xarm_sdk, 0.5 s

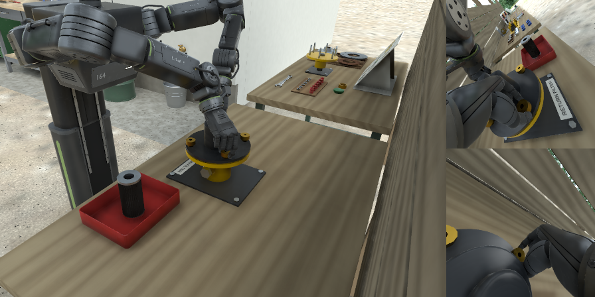R 566 -52 136, 0 0 -100, 92 -40 0, 12, tips 11 22 104, 13 57 105, 6 37 53, -8 35 48, -18 34 44. L 450 62 137, 0 0 -100, -33 95 0, 12, tips 14 -22 104, 13 -57 105, 6 -37 54, -8 -34 48, -18 -33 44. Base. Camera 907 -681 572, -42 75 -51, 86 51 4
right.set_servo_cartesian([565.6, -52.0, 135.8, 179.9, -0.2, 66.7])
right.set_gripper_position(130)
right.move_thumb(10.8, 22.4, 103.8)
right.move_index(12.7, 57.2, 105.1)
right.move_middle(5.5, 37.5, 53.2)
right.move_ring(-8.2, 34.9, 48.0)
right.move_little(-18.0, 33.6, 43.7)
left.set_servo_cartesian([450.3, 61.9, 136.6, -179.8, 0.0, -161.0])
left.set_gripper_position(125)
left.move_thumb(13.8, -22.3, 104.2)
left.move_index(12.7, -56.8, 105.3)
left.move_middle(5.5, -36.8, 53.7)
left.move_ring(-8.0, -34.3, 48.3)
left.move_little(-17.7, -33.2, 44.1)
base.move(0.0, 0.0, 0.0)

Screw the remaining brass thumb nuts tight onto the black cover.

right.set_servo_cartesian([565.4, -52.2, 137.3, 180.2, 0.0, 118.5])
right.set_gripper_position(199)
right.move_thumb(11.8, 18.2, 104.0)
right.move_index(12.8, 60.4, 105.3)
right.move_middle(5.5, 37.0, 53.9)
right.move_ring(-8.2, 34.2, 49.2)
right.move_little(-17.7, 33.6, 43.7)
left.set_servo_cartesian([450.3, 60.9, 136.7, -179.9, 0.0, -109.7])
left.set_gripper_position(183)
left.move_thumb(12.4, -19.8, 103.6)
left.move_index(12.1, -62.0, 105.5)
left.move_middle(5.5, -36.3, 54.3)
left.move_ring(-8.1, -33.9, 48.9)
left.move_little(-17.4, -33.1, 44.4)
base.move(0.1, 0.0, 0.0)
